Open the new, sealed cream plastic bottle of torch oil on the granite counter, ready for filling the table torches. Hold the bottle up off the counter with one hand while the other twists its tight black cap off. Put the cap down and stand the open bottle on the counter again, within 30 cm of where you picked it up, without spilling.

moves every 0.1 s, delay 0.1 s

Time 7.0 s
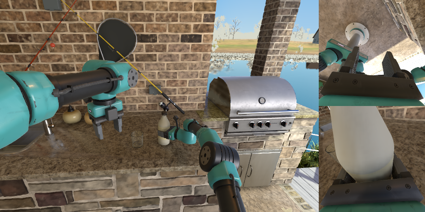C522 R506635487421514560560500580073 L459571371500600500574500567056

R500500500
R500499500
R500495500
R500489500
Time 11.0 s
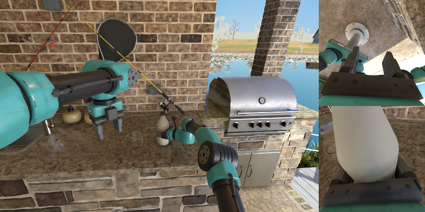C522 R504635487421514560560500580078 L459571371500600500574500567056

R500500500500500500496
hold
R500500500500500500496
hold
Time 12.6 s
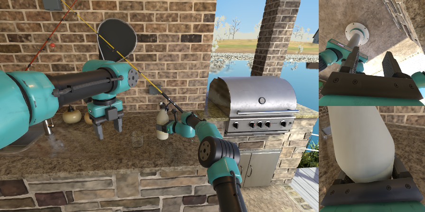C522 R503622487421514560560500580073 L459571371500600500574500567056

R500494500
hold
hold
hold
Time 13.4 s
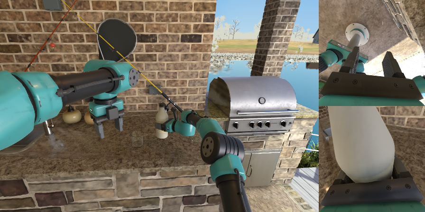C522 R502619482421514560560500580073 L459571373500600500576500565056

R483496459 L504501516500506500500
R482497455 L504502517500507500500
R481497454500499500500 L505502518501508500500
R480497454500498500500 L505502519501508500500
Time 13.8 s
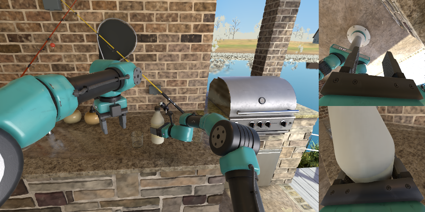C522 R494617464421514560560500580073 L461572380500600500582500557056

R479497453 L505502519500507500500
R479498454 L505502518500507500500
R478498455 L505502518500508500500
R477498454500498500500 L504502519500508500500
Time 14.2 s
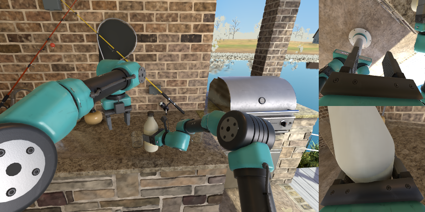C522 R485617444420514559559500581073 L463572388500600500588500547056

R477498455 L504503519500508500500
R476498455 L505503518500508501500
R476499456500499501500 L505504518500507501500
R476499457 L505504518501507500500
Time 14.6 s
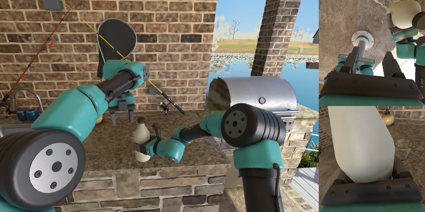C522 R475616424420514558558500581073 L465574397500600499593501536056

R478499461500498500500 L504504516500507500500
R481499467 L503504513500506500500
R486500477 L502505509500504500500
R490499484 L501503505
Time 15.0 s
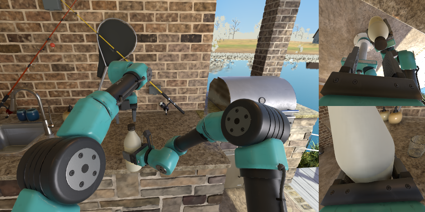C522 R466616409418514556557500582073 L467575403500600500596500527056

R496499493 L501502503500501500500
hold
hold
hold
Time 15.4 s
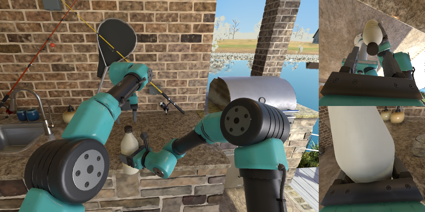C522 R464616406418514556557500583073 L467576404500600500597500525056

L502506498
L503512497
L503517496
L503519497
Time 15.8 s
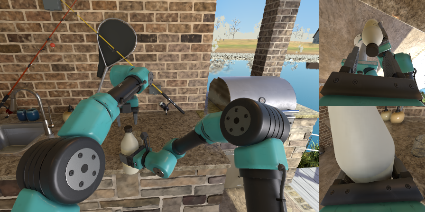C522 R464616406418514556556500583073 L468580403500600500597500525056

L502516498
L501510500
L500505500
hold
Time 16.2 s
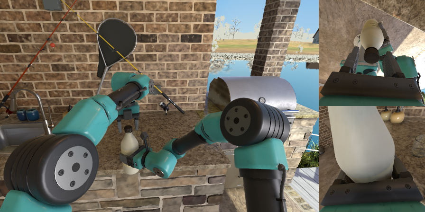C522 R464616406418514556557500583073 L469586403500600500597500526056

hold
hold
L500501499500500500470
hold
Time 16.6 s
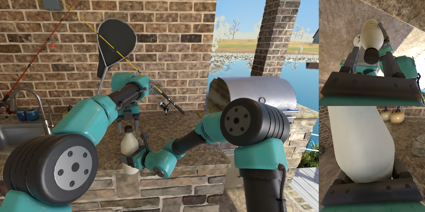C522 R464616406418514556556500583073 L469586402500600500597500526054

hold
hold
hold
hold
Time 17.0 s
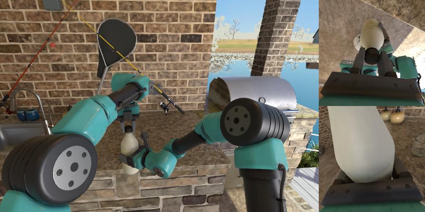C522 R464616406418514556557500583073 L468586402500600500597500526032

L500501500500500500492
hold
hold
hold
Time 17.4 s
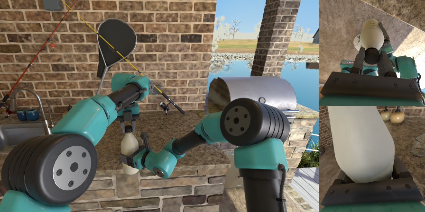C522 R464616406418514556557500582073 L468586402500600500597500526032

L500500500500490500500
L500500500500479500500
L500500500500468500500
L500500500500459500500
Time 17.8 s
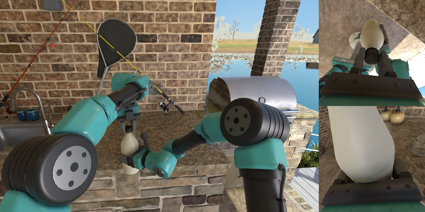C522 R464616406418514556556500583073 L469586402500600500589500546032

L500500500501452500500
R500499500 L500500500501448500500
L500500500500447499500
L500500500500448499500
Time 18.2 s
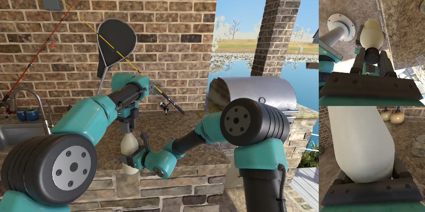C522 R464616406418514556556499583073 L469586402500600500536500593032

L500500500500447500500
L500500499500448500500
L500500499500447499500
L500500499500447499500
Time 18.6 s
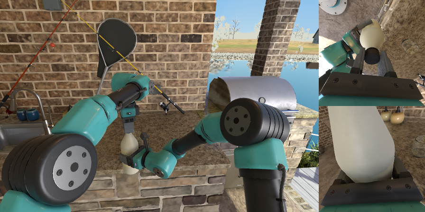C522 R464616406418514556556499583073 L469586402500600500459500591032

L500500500500447500500
L500500500500448500500
L500500500500448499500
L500500499500447499500
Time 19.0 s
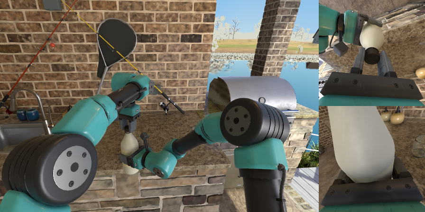C522 R464616406418513556556499583073 L469586402500600500406500535032

L500500499500447499500
L501500499500447500500
L501500500500448500500
L500500500500448499500
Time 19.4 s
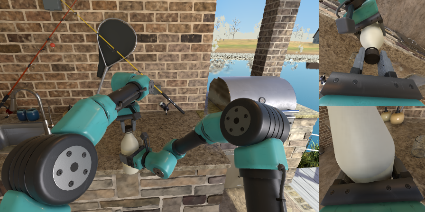C522 R464616406418513556556499583073 L469586402499600500410500457032

L500500499500448499500
L500500499500447499500
L501500499500447499500
L501500500500448499500
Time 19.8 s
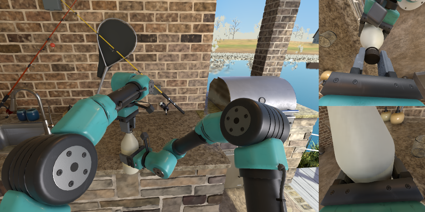C522 R464616406418513556557500583073 L468586402500600500468500405032

L501500500500448499500
L501500500500452499500
L500500499500456499500
L500499500500467499500
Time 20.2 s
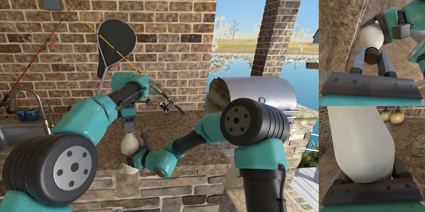C522 R464616406418514556557500582073 L469585402500600500541500409032

L500498500500478500500
L500495500500490500500
L500492500
L500490500
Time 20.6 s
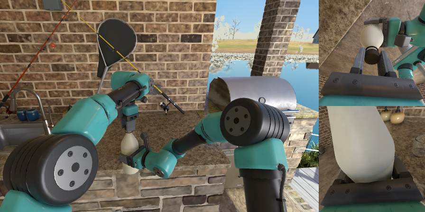C522 R464616406418514556557500583073 L468584402500600500564500423032

L500490500
L500491500
L500494500
hold
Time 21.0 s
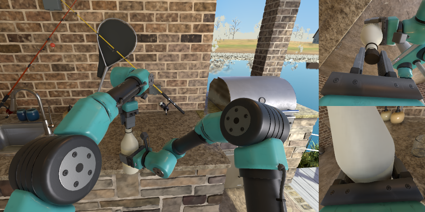C522 R464616406418514556557500583073 L469580402500600500564500423032

L500499500
hold
hold
R501499503 L492500501
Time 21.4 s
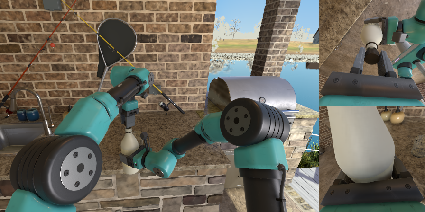C522 R464616406418514556556500583073 L469579402500600500564500423032

R503499507 L482500503500502500500
R506500511 L471501506501503500500
R509500515 L465504508501504501500
R510499520 L462515512501505501500
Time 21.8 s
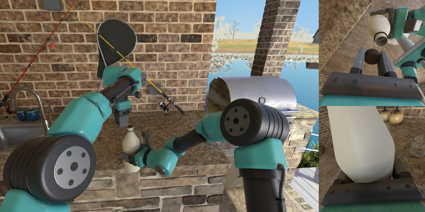C522 R466616409418514556556500583073 L460580404500600501561501421032

R512499524 L464526516501506501500
R514500527 L467534518501506500500
R515501529500501500500 L472537517501506500500
R515501531 L474541518501506501500
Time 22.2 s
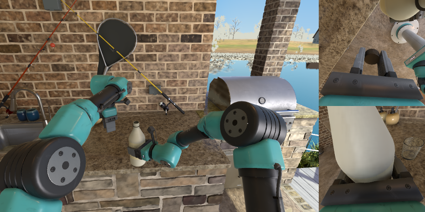C522 R472616420418514556556500583073 L445591411500600502554502416032

R515500530 L477541518501506501500
R516501529 L479541517501505500500
R516502530 L480542517501505500500
R516503531 L481544518501506501500
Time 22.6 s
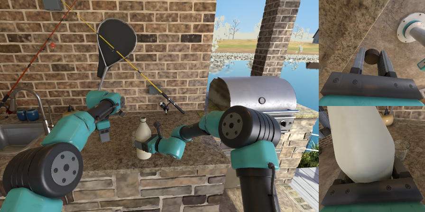C522 R479617433419514556557500582073 L435610418500600503547503412032

R516504530 L482545517501506501500
R515504529 L484544516501506500500
R515507530 L485545517501506500500
R515509529 L487545516501505500500
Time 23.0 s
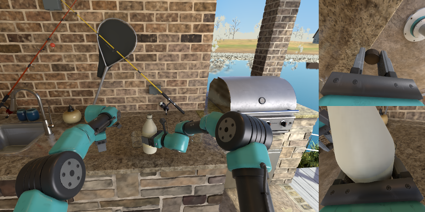C522 R485619447419514556557500582073 L427629426500600504538504408032

R514512526500501500500 L488545515501504500500
R512515522 L490541513
R509516516 L493536510500501501500
R505514509 L496526508
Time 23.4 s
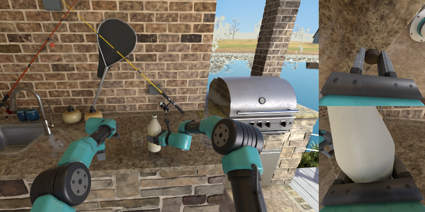C522 R491625457419514557558500582073 L422648432500600505534505406032

R502512504 L497519505
R501508501 L498512503
R500506500 L500508502
hold
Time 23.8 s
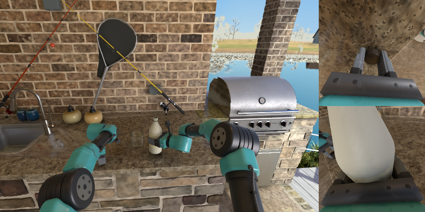C522 R492630459419514557558500582073 L421656434499600505534505406032

hold
L500500500
hold
hold
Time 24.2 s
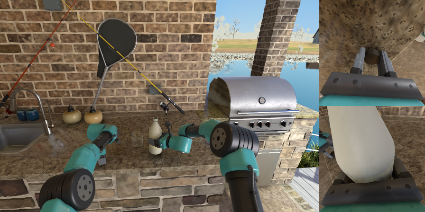C522 R492631459419514557558500582073 L421656434499600505534505406032

L500502500
L500504500
L500506500
L500506500
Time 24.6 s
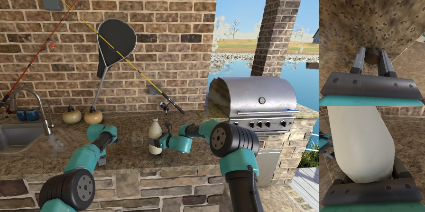C522 R492631459419514557558500582073 L421657434499600505534505406032

L500506500
L500500500
hold
hold
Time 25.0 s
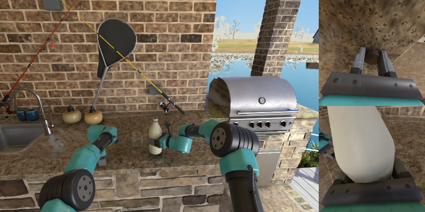C522 R492631459419514557558500582073 L421658434499600505534505406032

hold
hold
hold
R500500500 L500500500500500500523
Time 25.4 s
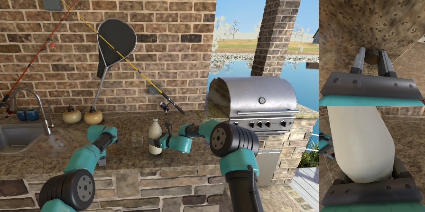C522 R492631459419514557558500582073 L421658434499600505534505406032

R500503500
R500506500
R500507500
R500507500
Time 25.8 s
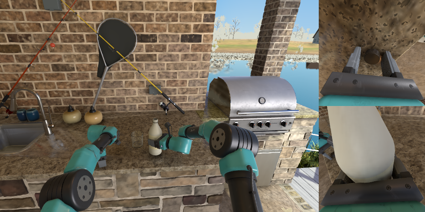C522 R492633459419514557558500582073 L421658434499600505534505406054

R500506500
R500504500
hold
hold
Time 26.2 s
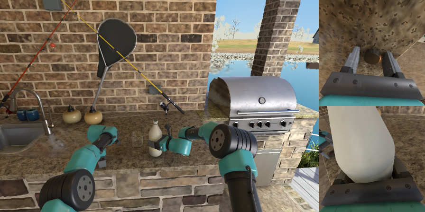C522 R492635459419514557558500582073 L421658434499600505534505406055

R500499500
hold
hold
hold
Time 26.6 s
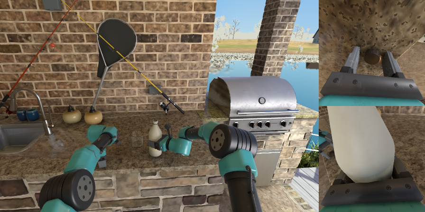C522 R492635459419514557558500582073 L421658434499600505534505406055

R500500500500500500521 L500495500
L500489499
L500482497
R501500499 L500478496
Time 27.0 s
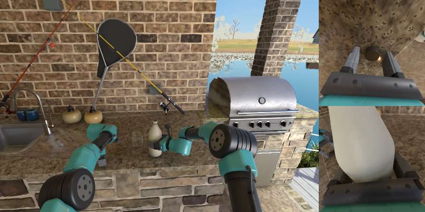C522 R492635459419514557558500582092 L421655434499600505534505406055

R505499496 L501473493
R511498492 L502473490
R518495487 L501471486
R524492484 L501474485
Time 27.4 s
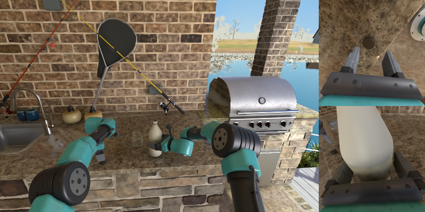C522 R495634457419514557558500582094 L422643430499600505534505406055

R528489481 L502477485
R529488480 L502482487
R526489482 L501487490
R521490485 L501492493
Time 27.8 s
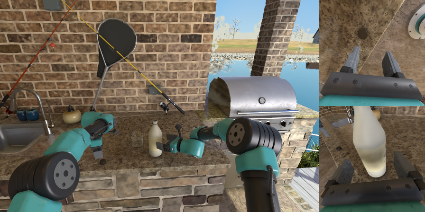C522 R507629448419514557558500582094 L422634424499600505534505406055

R516492489
R510495493 L500499499
hold
R502499499
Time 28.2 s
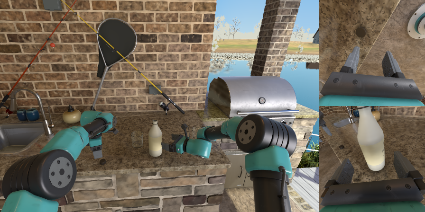C522 R513626444419514557558500582094 L423633423499600505534505406055

hold
hold
hold
hold
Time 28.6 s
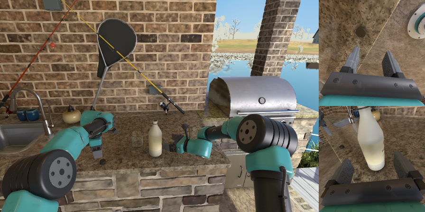C522 R513626444419514557558500582094 L423633423499600505534505406055

hold
hold
hold
hold
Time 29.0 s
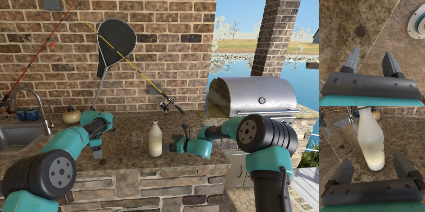C522 R513626444419514557558500582094 L423633423499600505534505406055

done
